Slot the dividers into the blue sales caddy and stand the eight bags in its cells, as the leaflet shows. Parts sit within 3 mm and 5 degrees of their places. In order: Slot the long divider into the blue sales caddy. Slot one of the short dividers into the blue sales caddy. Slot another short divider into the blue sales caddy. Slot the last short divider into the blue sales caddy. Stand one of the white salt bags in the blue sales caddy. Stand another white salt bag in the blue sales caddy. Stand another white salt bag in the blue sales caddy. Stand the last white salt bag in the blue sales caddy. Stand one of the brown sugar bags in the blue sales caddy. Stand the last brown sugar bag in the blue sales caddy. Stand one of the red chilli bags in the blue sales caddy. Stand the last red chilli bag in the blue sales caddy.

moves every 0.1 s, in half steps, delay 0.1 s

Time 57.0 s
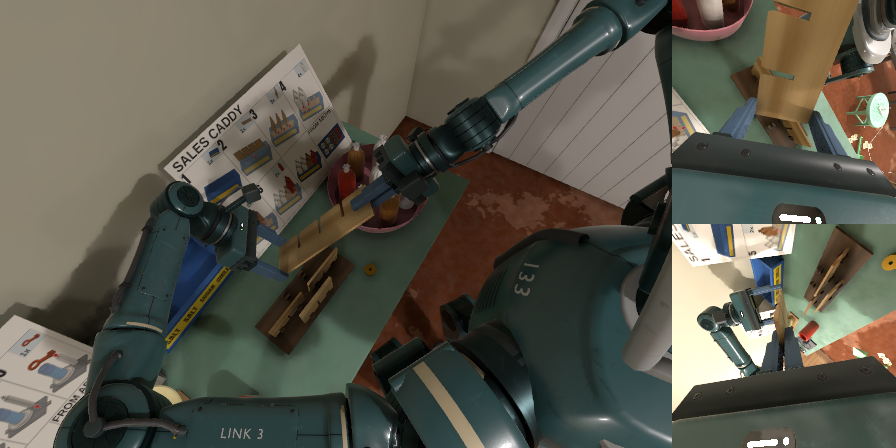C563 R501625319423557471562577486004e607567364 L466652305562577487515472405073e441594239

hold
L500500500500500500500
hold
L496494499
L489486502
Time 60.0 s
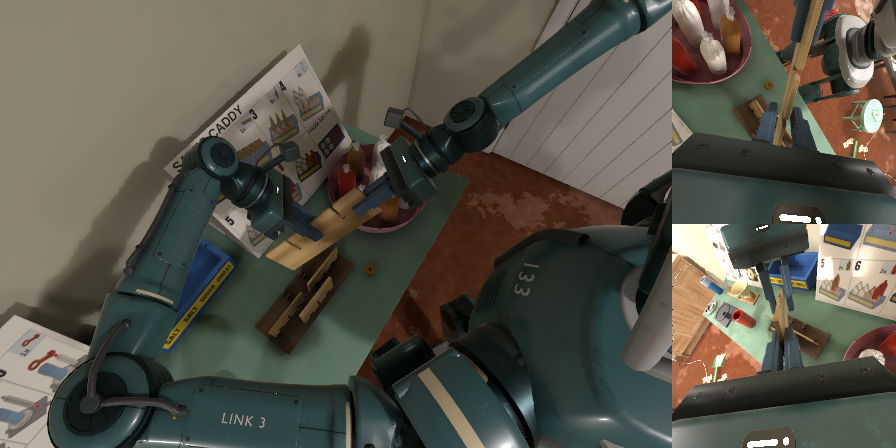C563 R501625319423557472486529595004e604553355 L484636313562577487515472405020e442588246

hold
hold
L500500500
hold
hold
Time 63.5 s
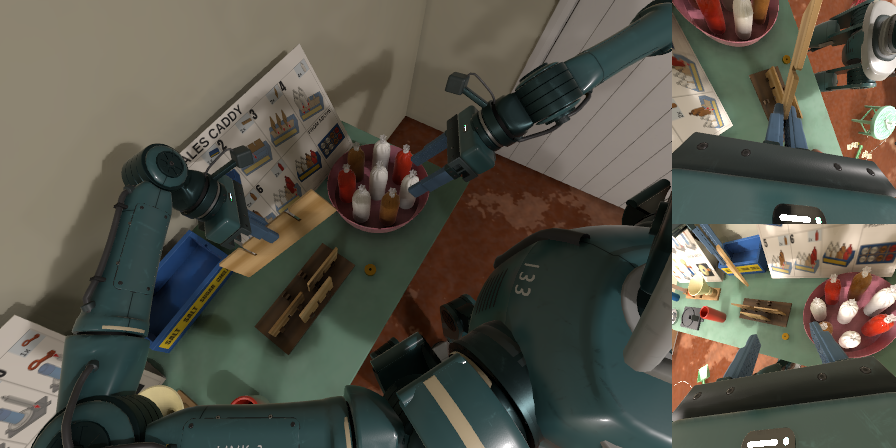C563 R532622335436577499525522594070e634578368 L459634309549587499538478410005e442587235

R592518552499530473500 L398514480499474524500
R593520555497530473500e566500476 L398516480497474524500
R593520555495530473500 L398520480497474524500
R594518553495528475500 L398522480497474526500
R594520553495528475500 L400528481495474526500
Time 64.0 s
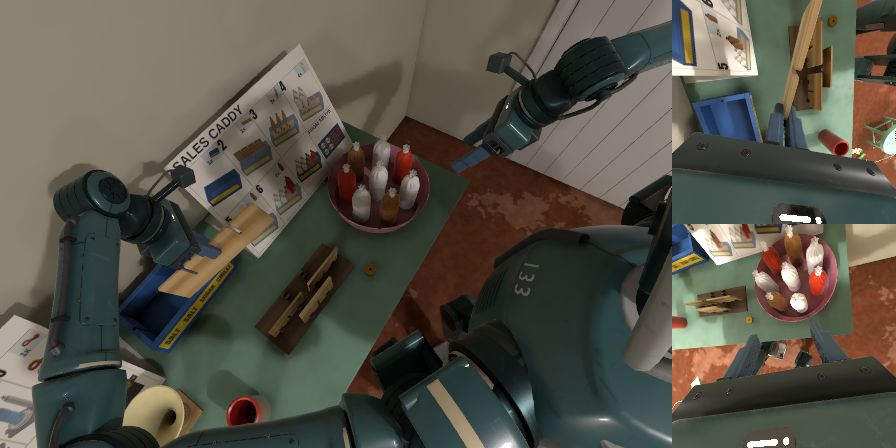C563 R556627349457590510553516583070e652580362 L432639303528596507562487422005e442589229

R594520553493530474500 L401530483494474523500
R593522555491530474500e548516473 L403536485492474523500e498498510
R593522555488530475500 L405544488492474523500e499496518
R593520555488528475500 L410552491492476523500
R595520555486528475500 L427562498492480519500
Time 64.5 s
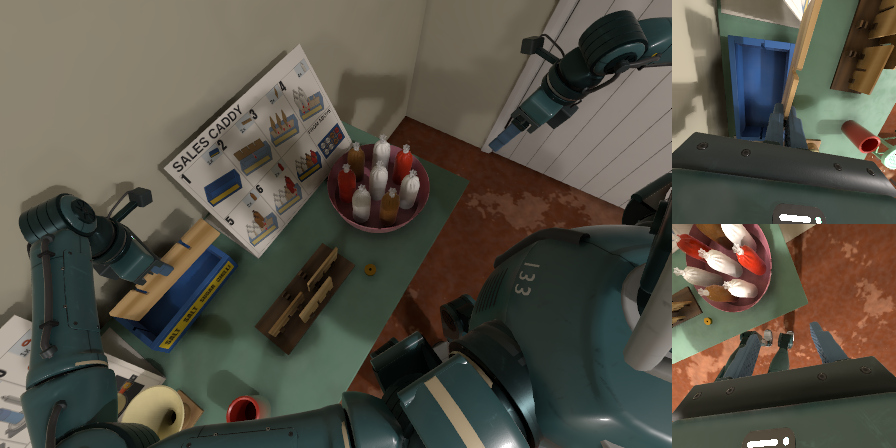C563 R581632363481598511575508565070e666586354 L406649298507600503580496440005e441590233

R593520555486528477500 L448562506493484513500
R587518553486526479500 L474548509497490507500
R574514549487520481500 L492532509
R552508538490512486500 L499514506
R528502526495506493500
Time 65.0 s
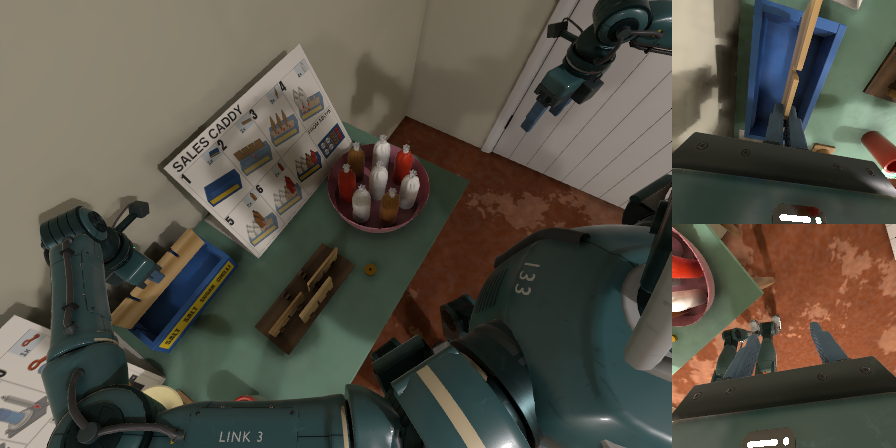C563 R601636375499600501587501549070e672591350 L399660299500600500584500446005e441592238

R512498512
hold
R500500502
hold
hold
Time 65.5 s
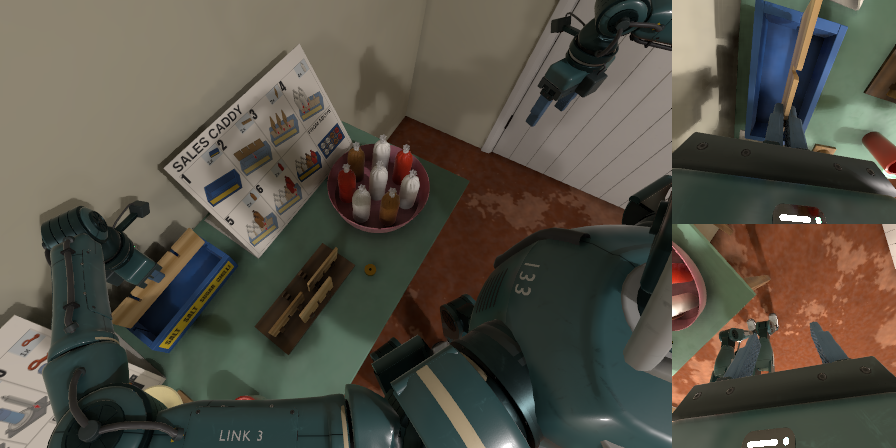C563 R603636377500600500588500548070e672591350 L399660300500600500584500446005e441592238

L498512498
L496522497
L496520497
L500510500
L504504499
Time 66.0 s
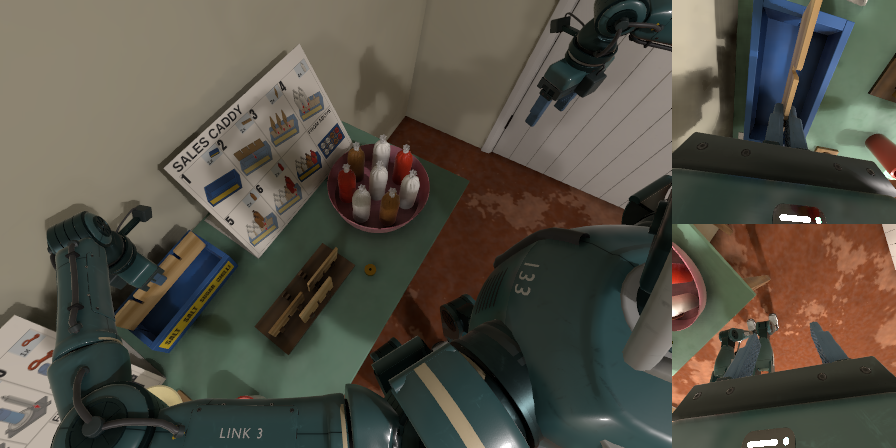C563 R602636377500600500588500548070e672591350 L399663299500600500584500446005e441594239

L505504497
L505504497
L505504497
L502506498500500500500
L500508500
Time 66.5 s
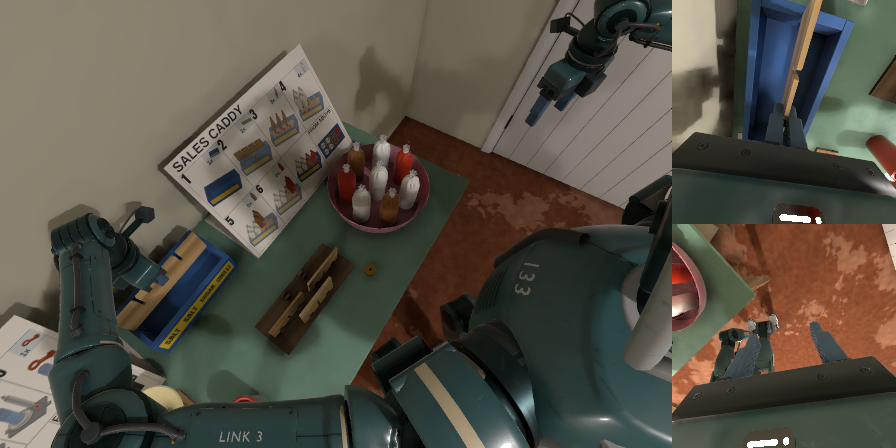C563 R602636377500600500588500548070e672591350 L399664299499600501584501446005e441594237

hold
hold
hold
L498490498
L498476498
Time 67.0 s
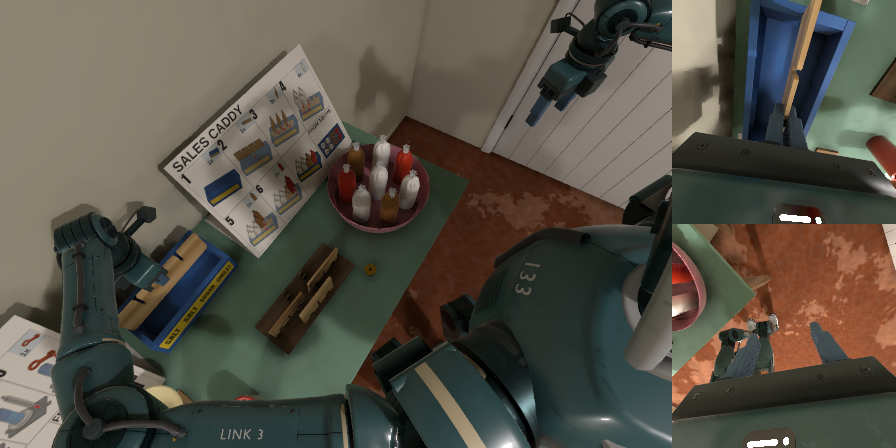C563 R603636377500600500588500548070e672591350 L399664299499600500584501446005e441594238

L498478500
L500490502
R500500500
hold
hold
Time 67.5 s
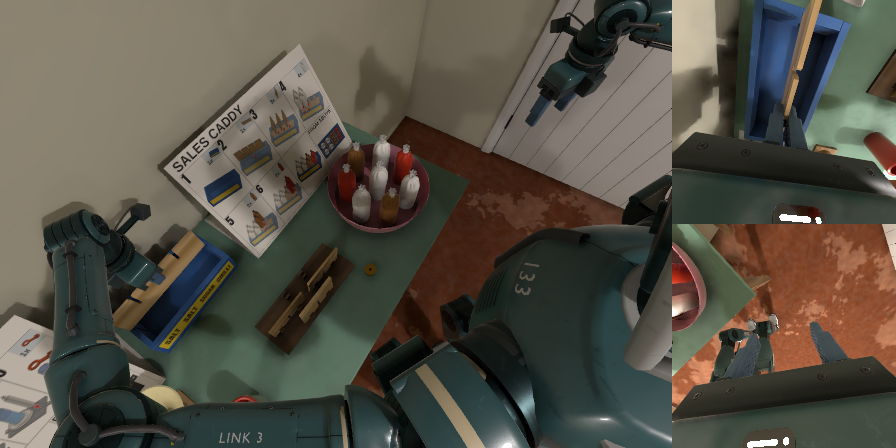C563 R602636377500600500588500548070e672591350 L399661299500600500584500446005e441593238

L502506500
L504512501
L502514500
L500510500
L498504502e501494504
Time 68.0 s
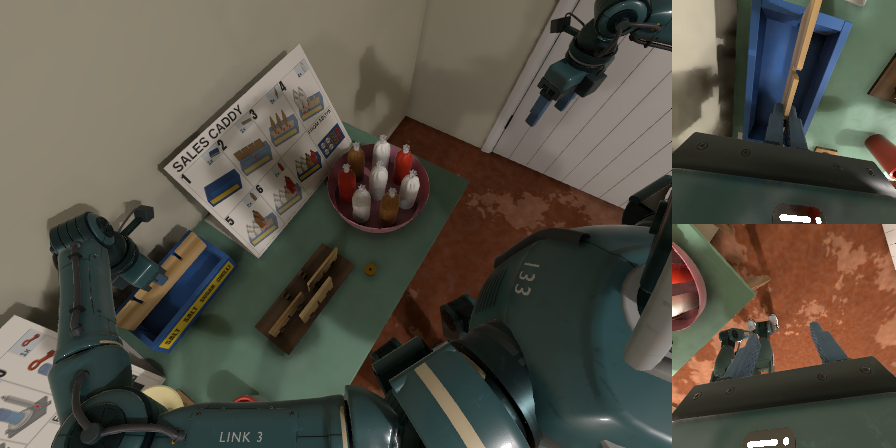C563 R602636377500600500588500548070e672591350 L399663299500600501584501446005e441594238

L495502503
L495502503
L496504501
L498506500
L500508500
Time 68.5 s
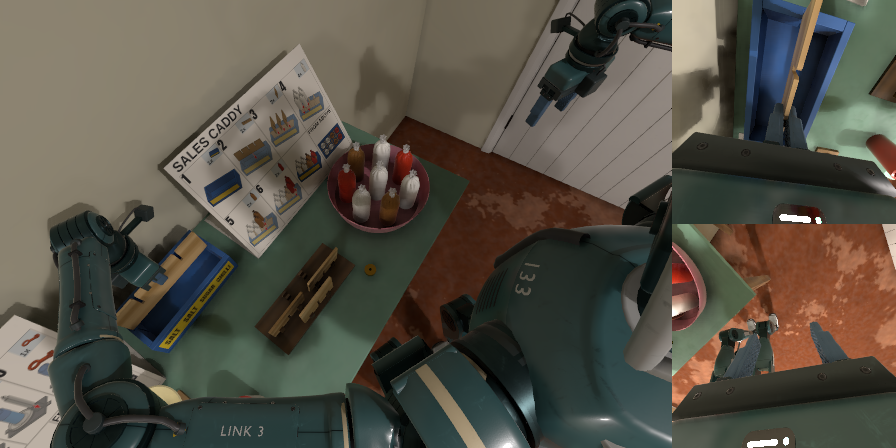C563 R603636377499600500588500548070e672591350 L399664299500600500584500446005e441593239

hold
L500506498
hold
hold
L501488496
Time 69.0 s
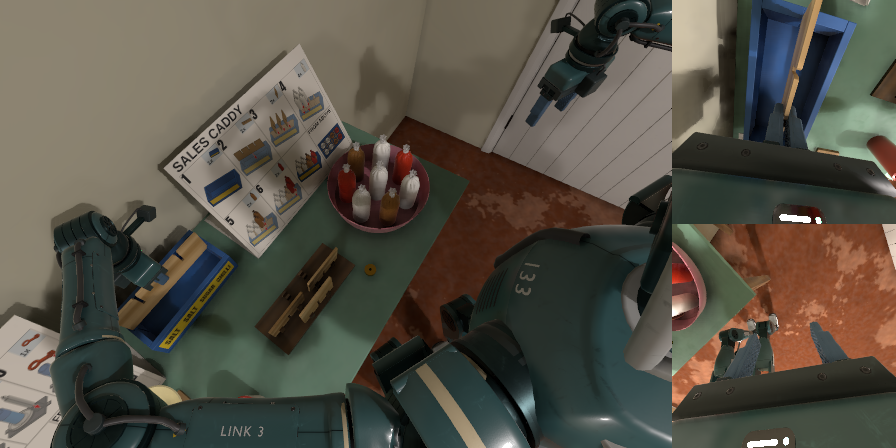C563 R603636377500600500588500548070e672591350 L399664299499600500584501446005e441593239

L501476496
L500478498
hold
hold
hold
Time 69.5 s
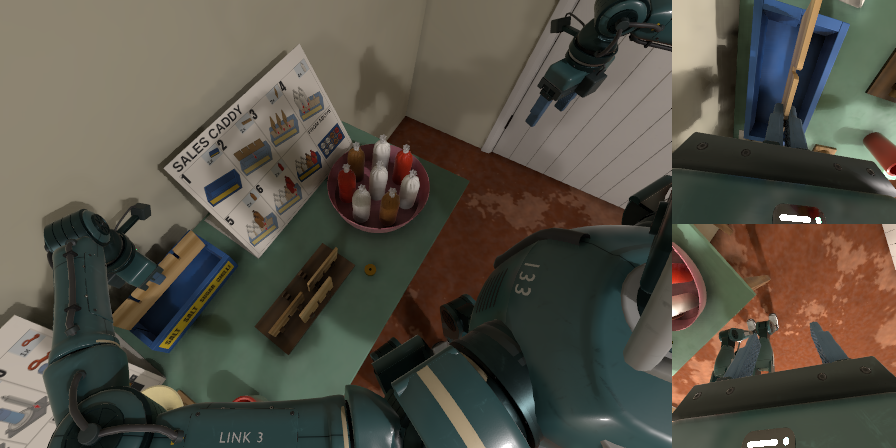C563 R602636377500600500588500548070e672591350 L399661299500600500584501446005e441592238

L498506502
L497514504500498500500
L497514504
L500510500
L503506496
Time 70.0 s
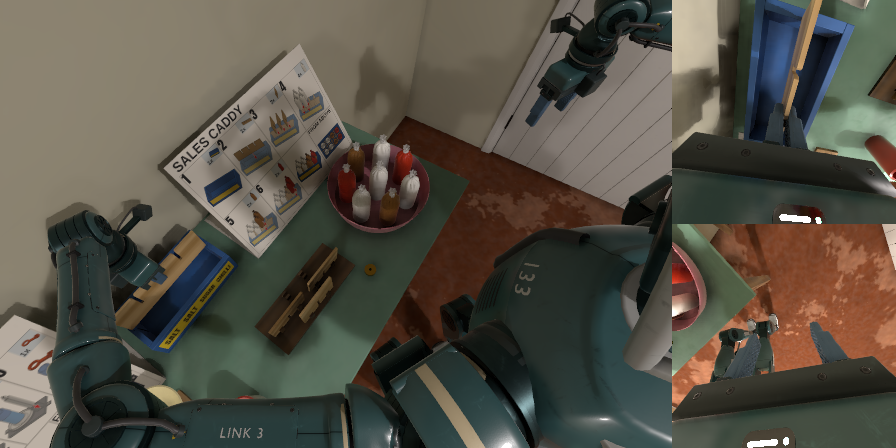C563 R603636377500600500588500548070e672591350 L399663300500600501585501447005e441593239

L505506495
L507504495
L507504495
L503506496
L498508502
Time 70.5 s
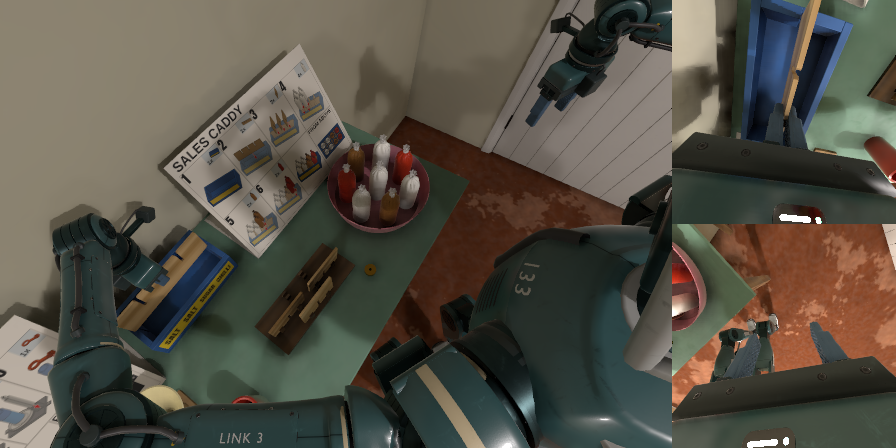C563 R603636377500600500588500548070e672591350 L400664299499600500585501447005e441593237

hold
hold
L498504500
hold
L498500500
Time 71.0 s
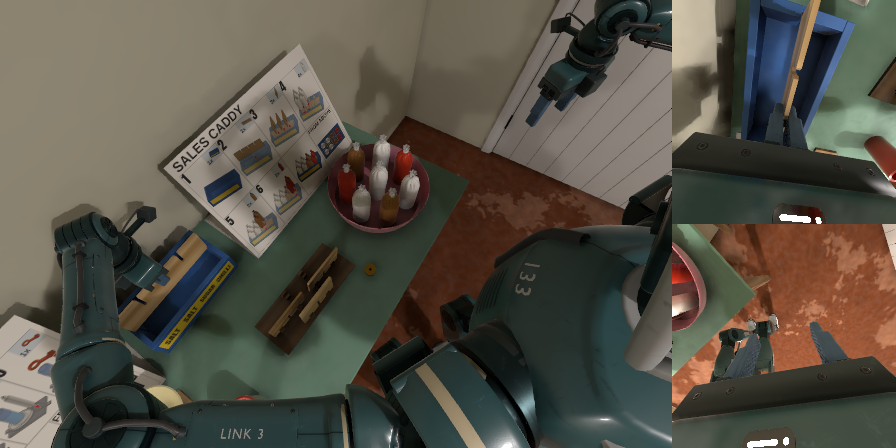C563 R603636377500600500588500548070e672591350 L400664299499600500585500447005e441594238

L498488500
L496476501
L498478502
hold
hold
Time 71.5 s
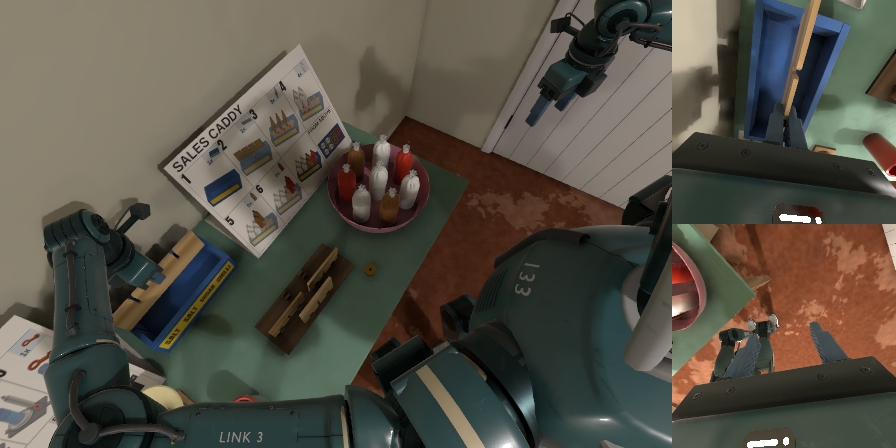C563 R603636377500600500588500548070e672591350 L399661299500600501585501447005e441593238

hold
L502508500502502498500
L504514503505504497500
hold
hold
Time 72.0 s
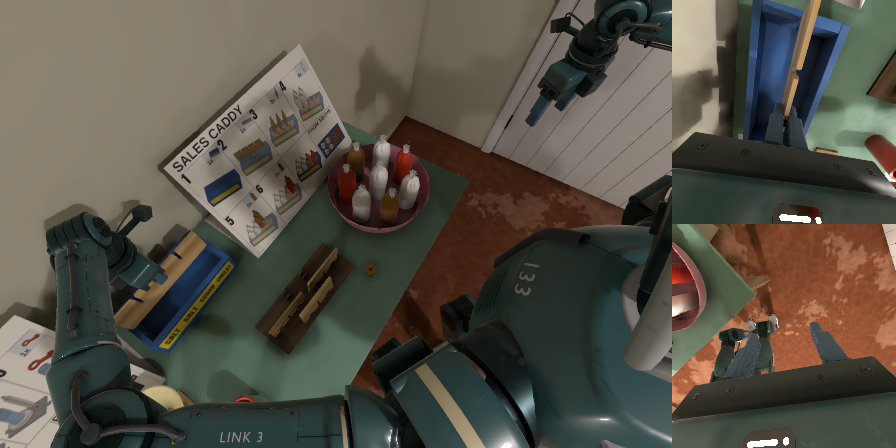C563 R602636377500600500588500548070e672591350 L399663299501600502584500445005e441594238

hold
L500502500
L500506500500498500500
L500506500
hold
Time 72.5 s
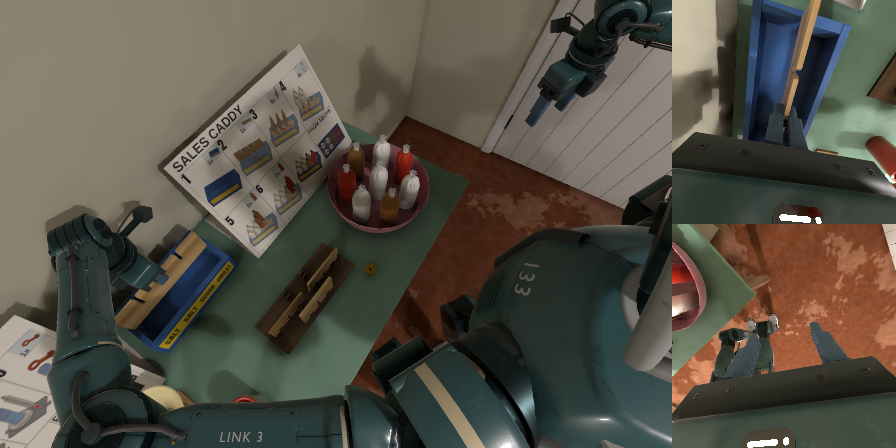C563 R602636377500600500588500548070e672591350 L399664299501600503584501446005e441594238

L502502498
hold
L502506498
L500508500
L500508500
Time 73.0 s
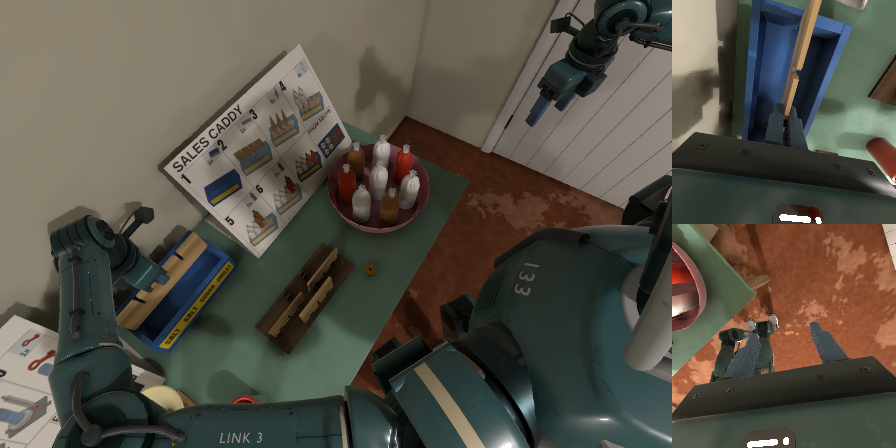C563 R602636377500600500588500548070e672591350 L400665299501600503584501446005e441594237

hold
hold
hold
L500514500
L500530502
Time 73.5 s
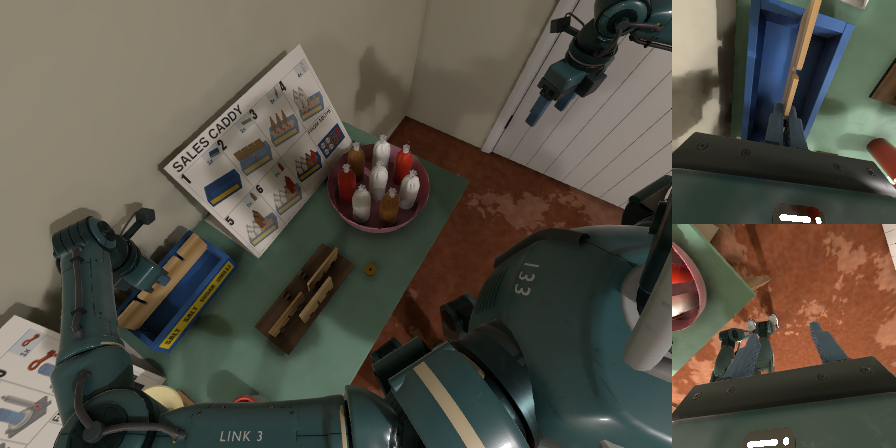C563 R602636377500600500588500548070e672591350 L400666299501600503584501446005e441595238

L500542502e500508512
L500546500e500506512
L500538500
L500528500
L500516500
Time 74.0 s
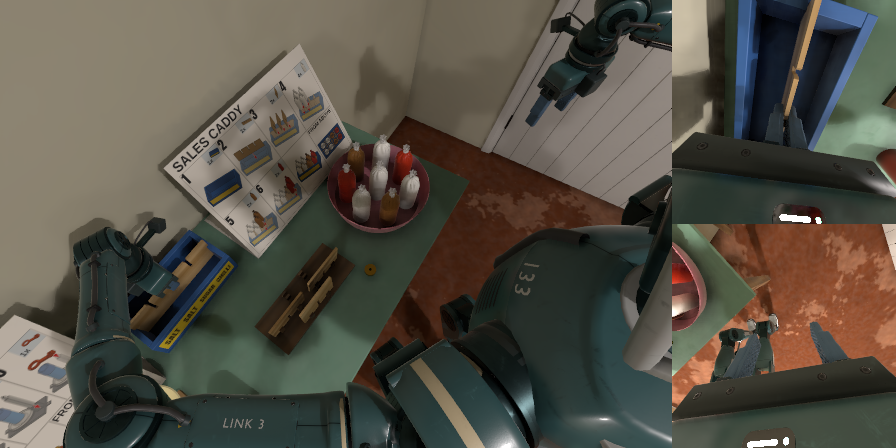C563 R602636377500600500588500548070e672591350 L400676299501600502584500446005e440597240

L500508500
L500504500
hold
hold
L500502500500500500516
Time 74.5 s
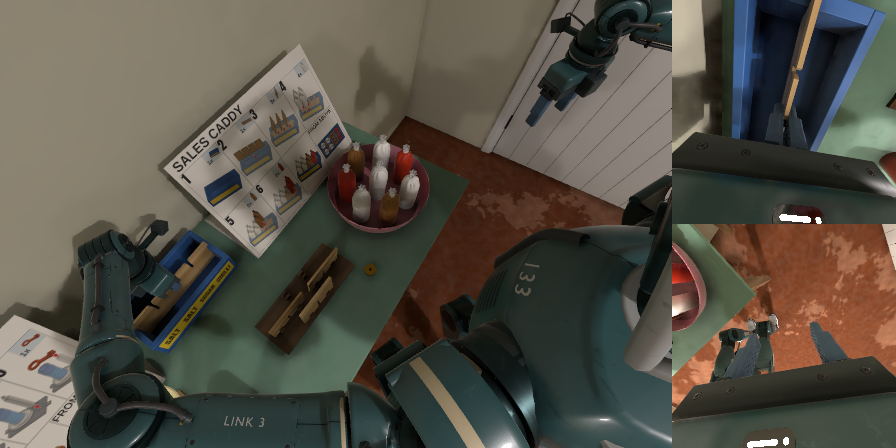C563 R603636377500600500588500548070e672591350 L400677299501600503584501446005e440598241

hold
hold
hold
hold
hold
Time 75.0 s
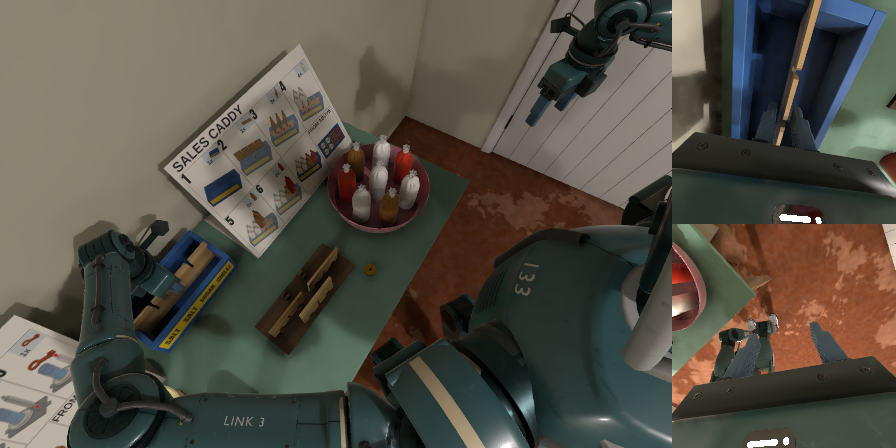C563 R602636377500600500588500548070e672591350 L400678299501600503584501446021e440598241

hold
hold
L500476500500500500504
L502450500
L514422501
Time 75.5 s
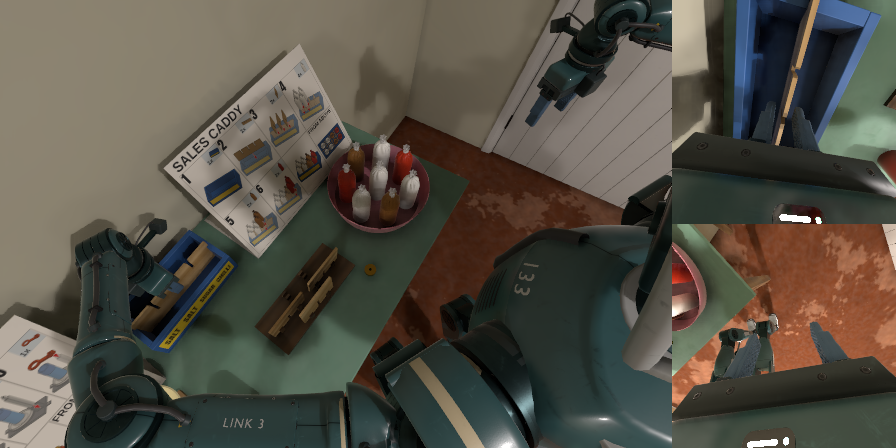C563 R602636377500600500588500548070e672591350 L400671300501600503584501446025e440596239

L532410502
L560418507498502502500
L586444510e503480472
L603472514498502500500e503488476
L609494515498502500500e503490484
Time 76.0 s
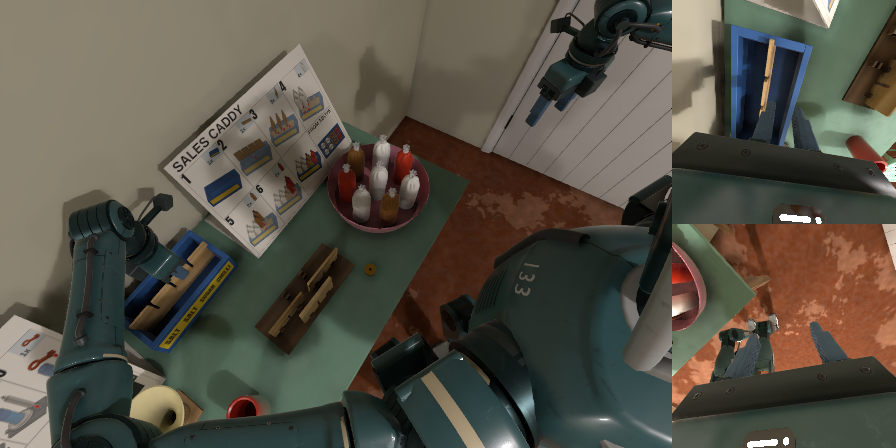C563 R603636377500600500588500548070e672591350 L417655302500600502584501445025e441591231

L611510515498502500500
L611516517498502500500
L611520517498502498500
L611524515498504498500
L611526515
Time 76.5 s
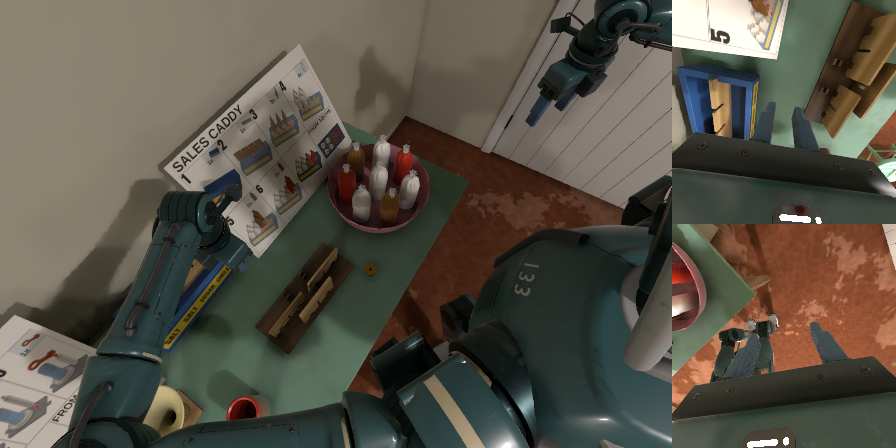C563 R602636377500600500588500548070e672591350 L446659307500600501582501443025e441590233

L611524517500502500500e500490545
L609524517e502488555
L607524516498502500500e502488562
L601524515e507496571
L589518513498502500500e510496567
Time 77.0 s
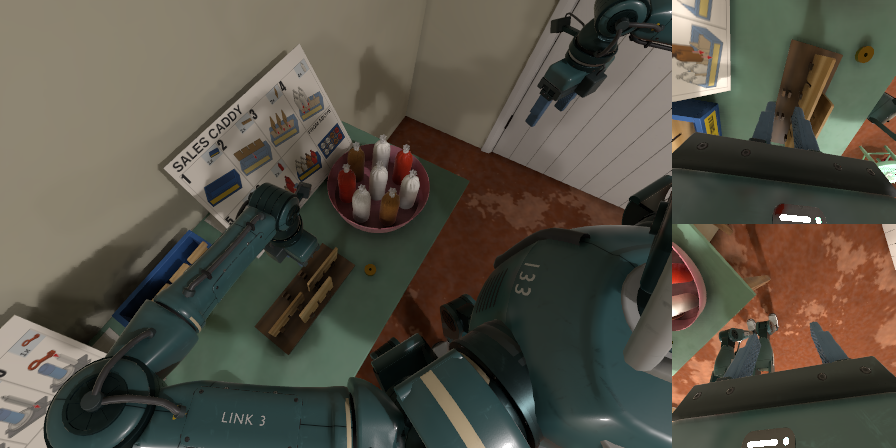C563 R602636377500600500588500548070e672591350 L475665312499600500581500442025e442588248

L566514509e509494549
Re498494500 L540508506500502500500
L518504503
hold
hold
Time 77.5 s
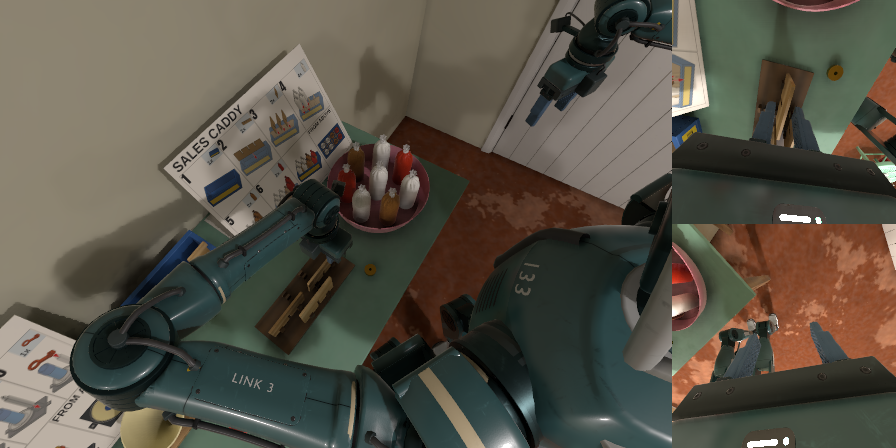C563 R602636377500600500588500548070e672590350 L485667313499600500581500441025e443587257

hold
L501510504500502498500
L505524507
L503540505
L502546502500500500496
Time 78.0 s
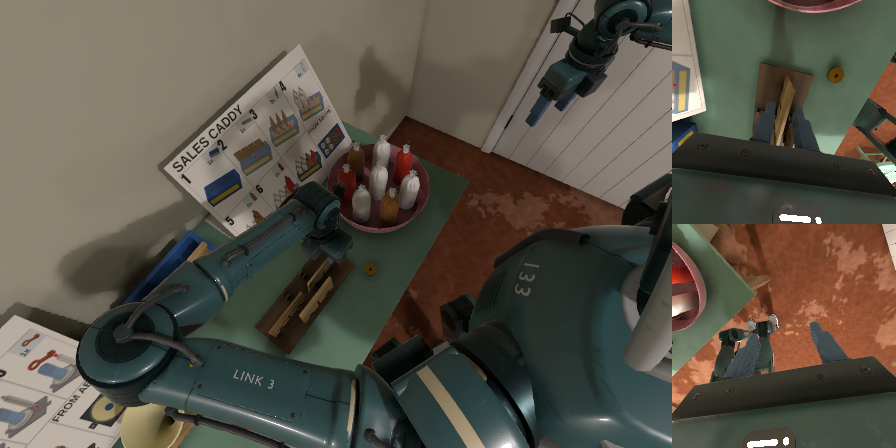C563 R602636377500600500588500548070e672590350 L485672314500600500580500440025e444589259

L500538500
L500524500
L500512500
hold
hold
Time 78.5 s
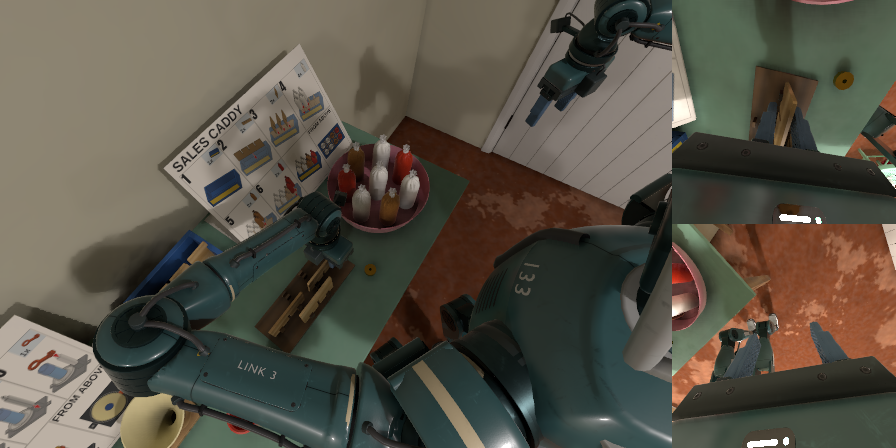C563 R602636377500600500588500548070e672590350 L485678314500600500580500440021e444592260

L498500500500500500479
hold
hold
hold
hold
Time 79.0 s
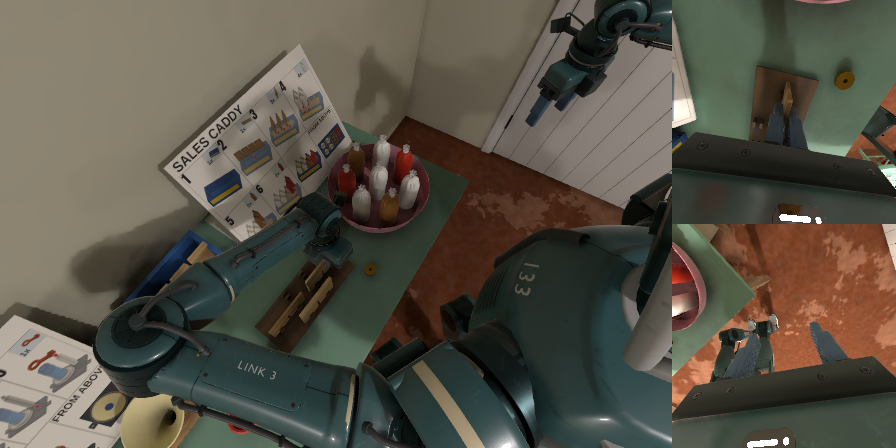C563 R602636377500600500588500548070e672590350 L485678314500600500580500440004e444592260

hold
L500478500
L500454500
L500428500500494500500
L500412498500486500500
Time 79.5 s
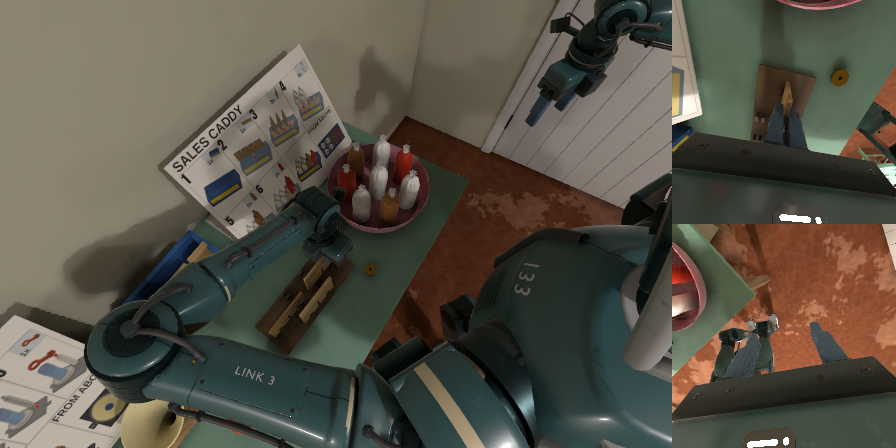C563 R602636377500600500588500548070e672590350 L485670314500600500581500442004e443589257

L494422499500476500500e502464478
L484446497500468500500
L464472495500464500500
L446488494500462500500
L428498492500462500500
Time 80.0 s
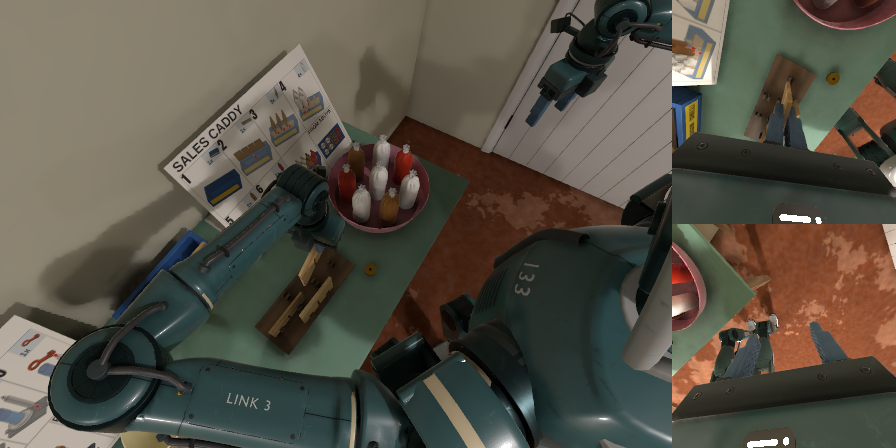C563 R602636377500600500588500548070e672590350 L478657313500600500594500467004e443584249

L418500490500462500500
L414500490500462500500
L412500489500464502500e497508463
L412500489500464502500e500500469
L414498492500462500500e499504473
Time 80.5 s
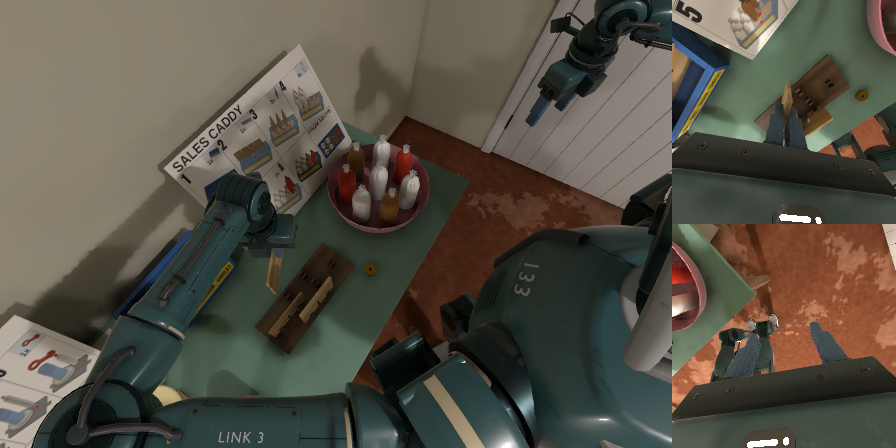C563 R602636377500600500588500548070e672590350 L455657310500600500600500501004e441587238

L414498492500462500500e499510475
L414500490500462500500e499508482
L414500490500464500500
L414500490500464500500
L414500490500462502500
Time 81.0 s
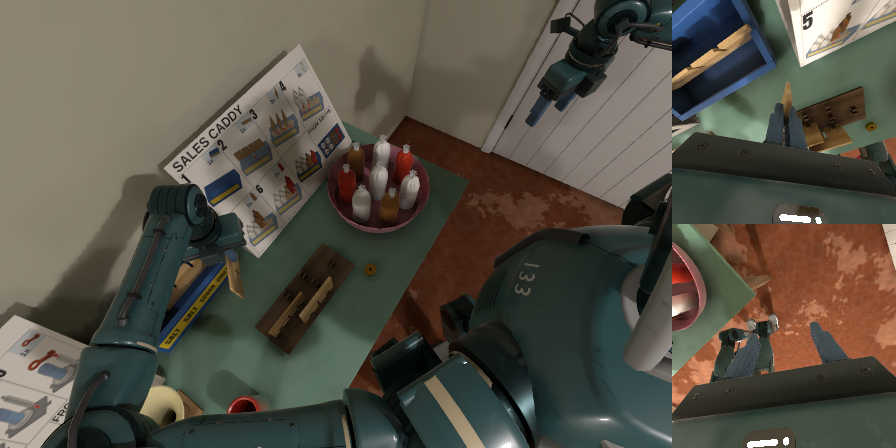C563 R603636377500600500588500548070e672590350 L433657307501600500594499534004e441589234

L414500492500462502500
L414498492500462500500
L414498492500464500500e501494516
L414500490500464500500
L416500492502462502500
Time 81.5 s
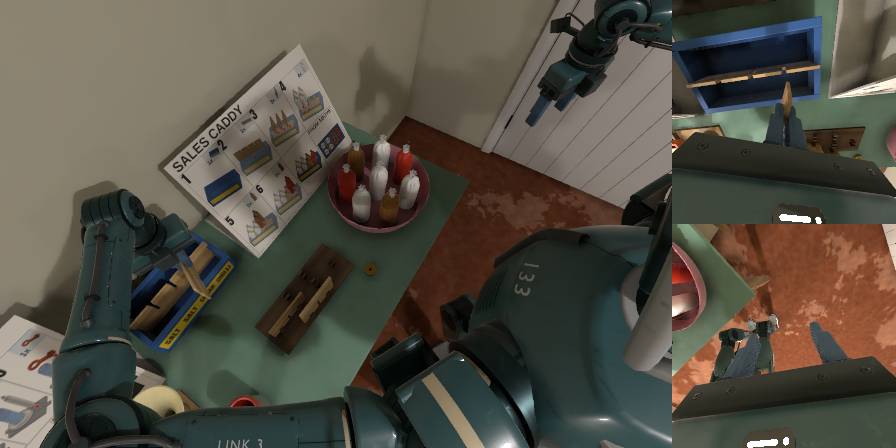C563 R602636377500600500588500548070e672590350 L410657304501600500577499564004e441589237

L426500492500462502500
L438500494500464500500
L456500496500472500500
L472500497500480502500
L488500498500490502500
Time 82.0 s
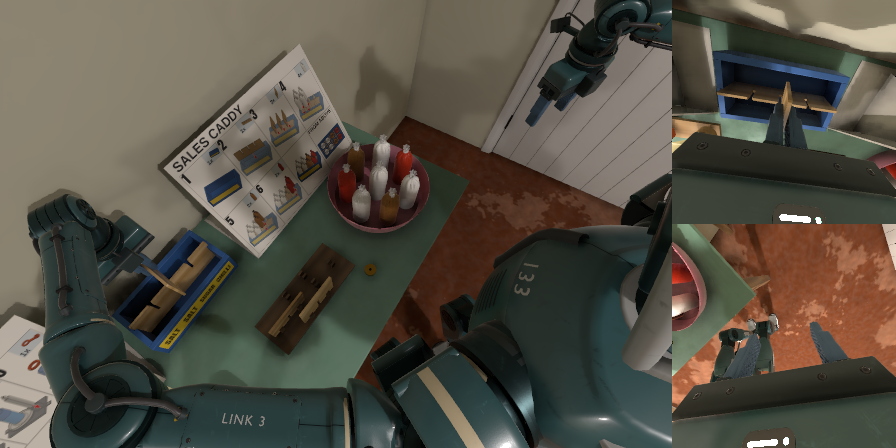C563 R602636377500600500588500548070e672590350 L395657302500600500555500583004e441591244

hold
L500500500
hold
L500502500
L500516502
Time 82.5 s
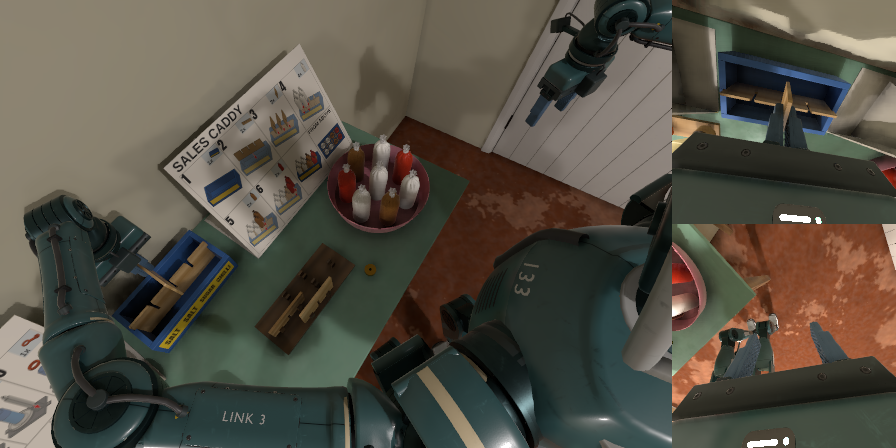C563 R602636377500600500588500548070e672590350 L395657302500600500554500584004e441591244

L498532502500498500500
L498540502
L498540500
L500538502
L500538502
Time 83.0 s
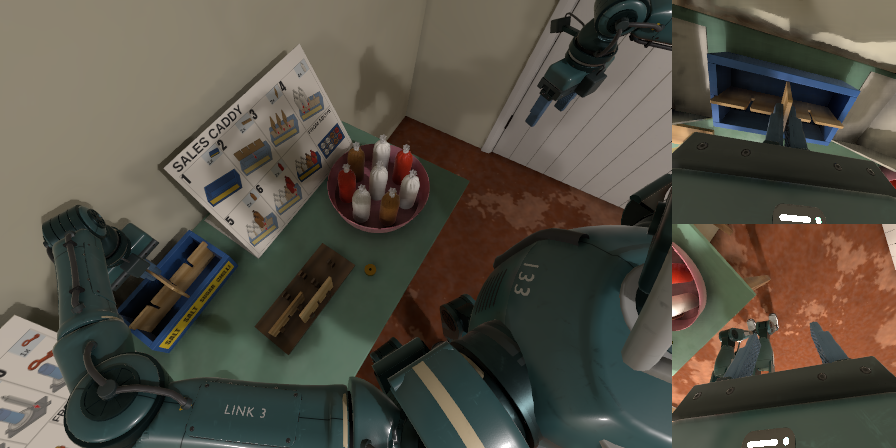C563 R602636377500600500588500548070e672590350 L394666302500600500554500584004e441595246

L500546500e500512508
L500552500e499516514
L500542500e500514512
L500530500
hold
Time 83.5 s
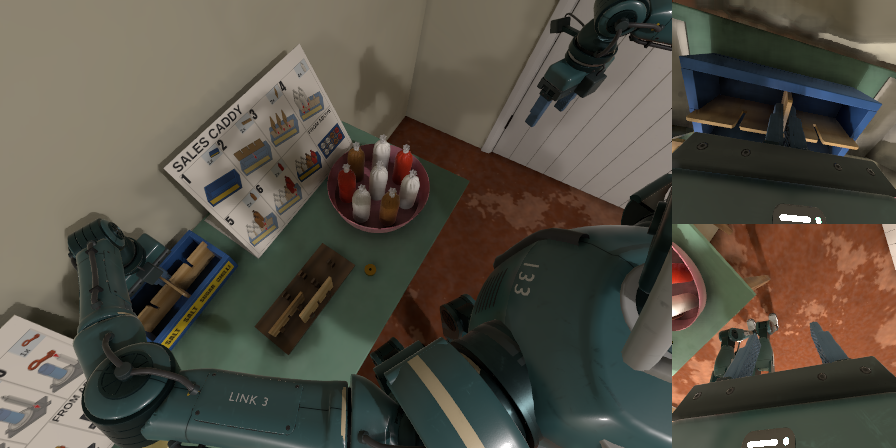C563 R602636377500600500588500548070e672590350 L394677302500600500554500584004e441598248

L500504500
hold
hold
L500502500500500500521
hold
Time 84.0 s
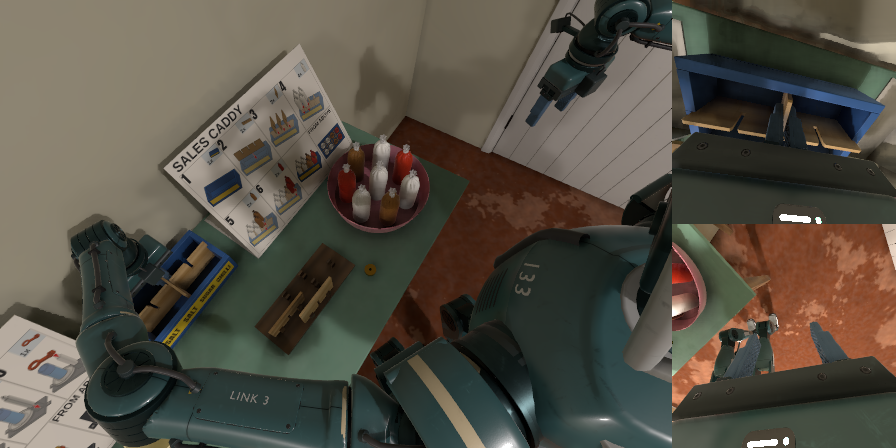C563 R602636377500600500588500548070e672590350 L394678302500600500554501584013e441599249

hold
hold
hold
hold
hold
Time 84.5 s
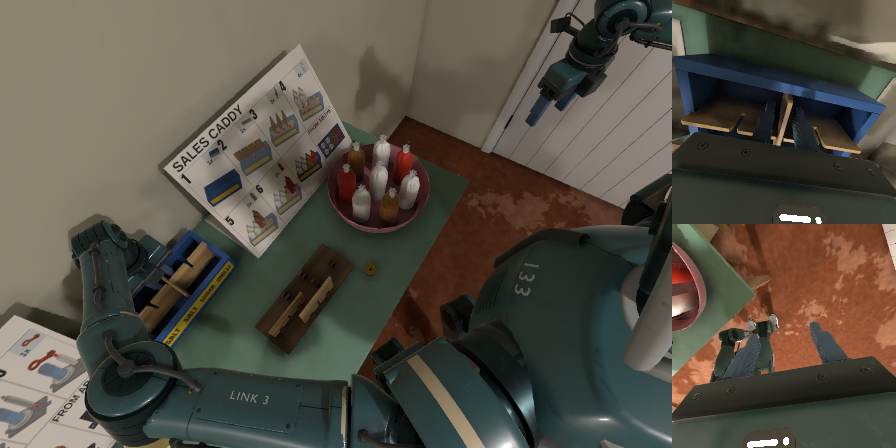C563 R602636377500600500588500548070e672590350 L394678302500600500554500584025e441599249

hold
L500478500500502500500
L500454500500506500500
L500430500500520500500
L502420498500532500500
